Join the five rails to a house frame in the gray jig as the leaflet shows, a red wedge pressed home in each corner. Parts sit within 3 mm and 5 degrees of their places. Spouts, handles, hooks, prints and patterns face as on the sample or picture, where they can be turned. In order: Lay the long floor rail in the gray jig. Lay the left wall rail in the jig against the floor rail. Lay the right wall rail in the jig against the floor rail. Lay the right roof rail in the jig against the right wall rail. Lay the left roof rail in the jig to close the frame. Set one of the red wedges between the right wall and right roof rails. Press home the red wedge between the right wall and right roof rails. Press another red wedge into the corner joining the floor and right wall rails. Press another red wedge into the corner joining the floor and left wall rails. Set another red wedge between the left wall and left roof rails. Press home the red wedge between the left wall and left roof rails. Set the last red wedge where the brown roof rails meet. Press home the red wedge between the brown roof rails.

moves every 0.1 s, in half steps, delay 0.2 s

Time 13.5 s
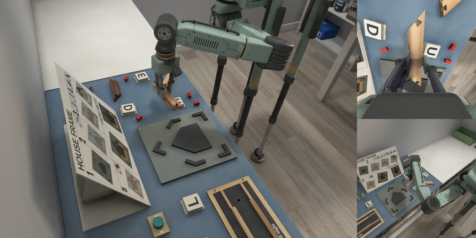C545 R502662441500600500585500552027e591616447

R585500430500510500500e560514529
R585500430500510500500e552510529
R582500432498510499500e546486533
R580504433498510499500e540482532
R579508435499508497500e534496525
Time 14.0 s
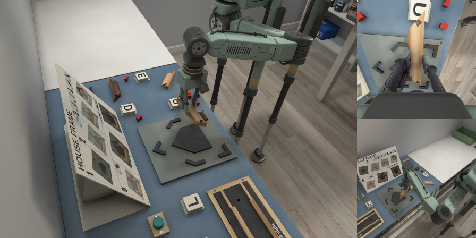C545 R524662423499600500590501544027e607617456

R554524454500506500500e523516514
R526536479e515520507
R508532494
R503518499
R500508500
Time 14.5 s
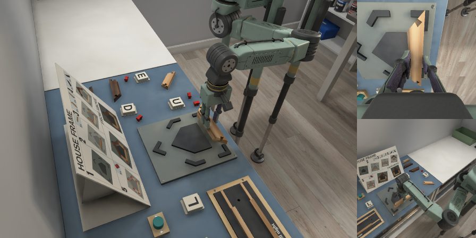C545 R536668413499600500592500540027e612620459

R500504500
hold
hold
hold
R500502500
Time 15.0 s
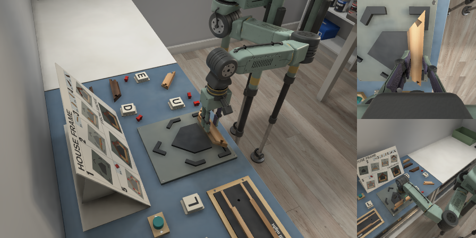C545 R536670413500600500592500540027e613621459

R500506500
R500514500
R500520500
R500522500
R500522500
R500518500
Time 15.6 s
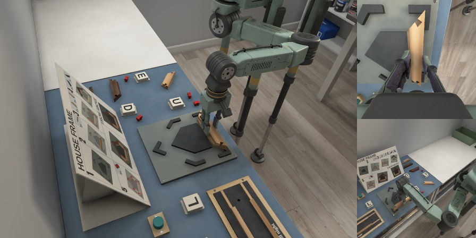C545 R536674413500600500592500540027e613623459

R500514500
R500508500
hold
hold
R500502500500500500513
R500500500
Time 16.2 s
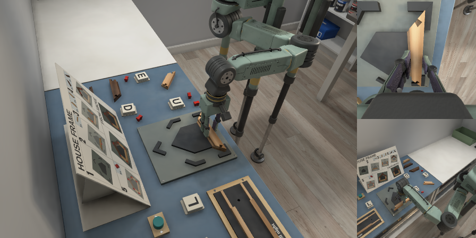C545 R536676413500600500592500540027e613624459

hold
hold
hold
R500498500
hold
hold
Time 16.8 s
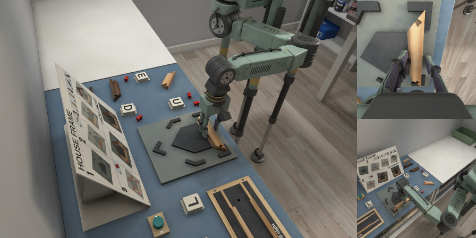C545 R536676413500600500592500540040e613624459

hold
R500480500e499484502
R498460506500502500500e499472504
R491440522498506499500e498464506
R477436545500512500500e493468502
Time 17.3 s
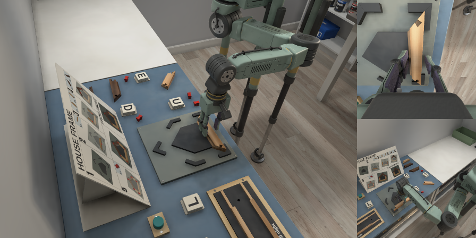C545 R536670413500600500592500539040e613621459

R466454569500518500500e492478499
R456480587500522500500e494488498
R452496598500524500500e491492495
R452500598503524499500e485494489
R450502598502526501500e478496485
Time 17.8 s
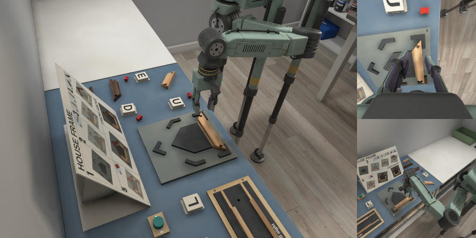C545 R527662431500600499597500524040e612616460

R450502598502526501500e472492483
R452502598502526501500e467492479
R451502602502526501500e455488475
R450500598502524501500e448484473
R450500598502524501500e438484470
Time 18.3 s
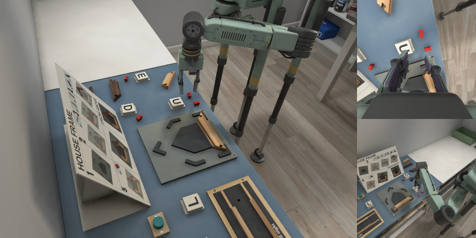C545 R513663460500600499600500499040e604613455

R450500599502526501500e428482469
R450502598502526501500e419480470
R453510594502524501500e416480473
R458518585502522501500e415486477
R471532558502514501500e438498483
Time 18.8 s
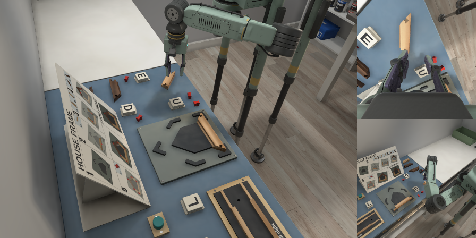C545 R502663482500600499598500479040e584607447

R485542529502506501500e466512487
R495542509e490514493
R497532501e497514495
R500520500
R500512500
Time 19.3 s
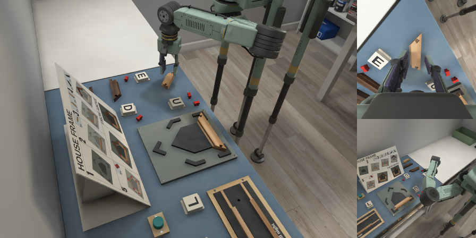C545 R498673490500600500596500473040e575608444

hold
hold
R501502498
hold
R500500500
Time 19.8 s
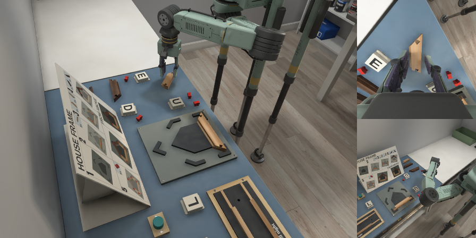C545 R498674490500600500596500473040e575610444

hold
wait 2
R500500500500494500500
R500500500499486502500
R500500500500474500500
R500500500500466500500
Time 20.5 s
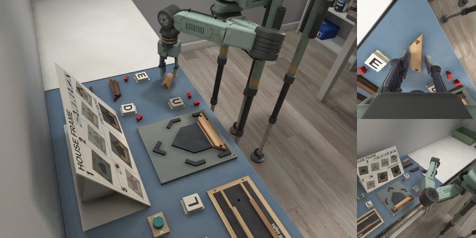C545 R498674490500600500597500476040e575609444

R498500499500462500500e502480507
R500500500500460500500
R500500500500462500500
R500500500500460500500
R500500500500460500500e499510496
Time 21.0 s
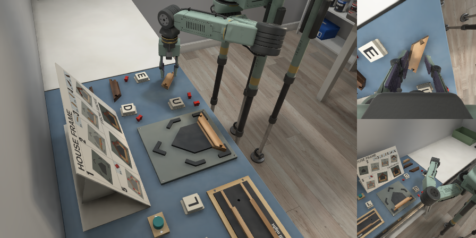C545 R498674490500600500600500507040e576605446

R500500500500460500500e498518493
R500500500500460500500
R500500500500462500500
R500500500500460500500
R500500500500460500500
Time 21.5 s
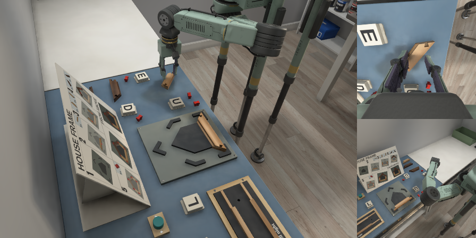C545 R498674490500600500591500542040e576606446

R500500500500460500500e499510496
R500500500500462500500e496520492
R500500500500462500500
R500500500500462500500
R500500500500460500500
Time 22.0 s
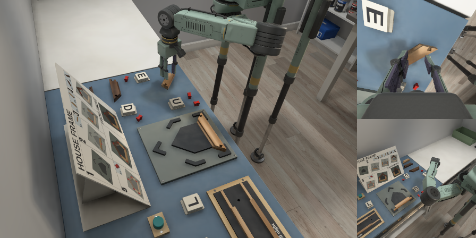C545 R498674490500600500568500574040e576606445

R500500500500460500500e501502498
R500500500500460500500e496520492
R499500502500462500500
R500500500500462500500
R500500500500462500500
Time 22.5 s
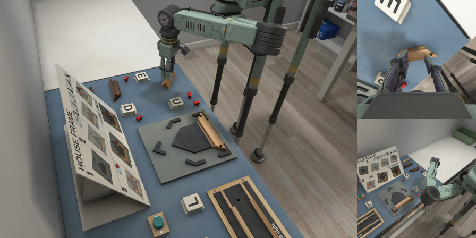C545 R498674490500600500540500591040e575607445

R500500500500460500500
R500500500500460500500e500500500
R500500500499460502500e500520494
R500500500499460502500
R500500500500462500500
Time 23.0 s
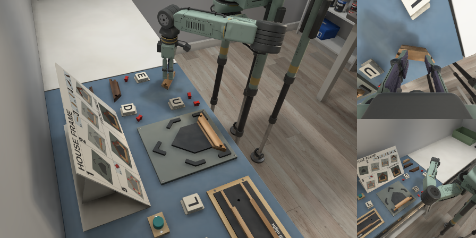C545 R498674490500600500502500600040e576607445

R500500500500462500500
R498500499500462500500
R500500500500460500500e498502499
R500500500502460501500e497520495
R500502500502460501500
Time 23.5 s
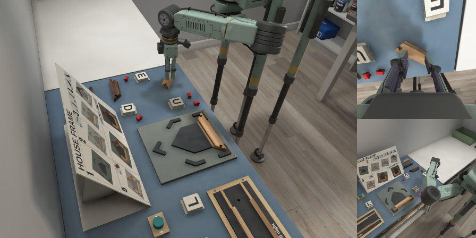C545 R498674490500600499470501596040e575605446

R500500500500460500500
R500500500500462500500
R500500500500462500500
R500500500500460500500e501504498
R500500500500460500500e496520492
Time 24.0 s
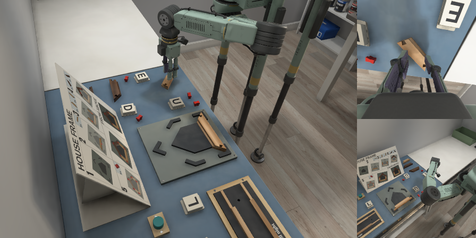C545 R498674490500600500439500579040e576605446

R500500500500460500500
R500500500500462500500
R500500500500462500500
R500500500500460500500
R500500500500460500500e501504498
